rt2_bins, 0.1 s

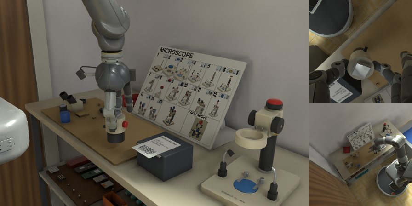R 462 43 117, 3 2 -100, 75 66 3, 51, tips 0 -38 175, 30 101 174, 0 36 178, -30 96 176. Base. Camera -58 -649 473, 66 67 -34, 71 -70 1

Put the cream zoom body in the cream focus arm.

0 131 119 141 128 129 104 194 128 128 128 128 128 128 128 128 128 128 128 128 128 128 128
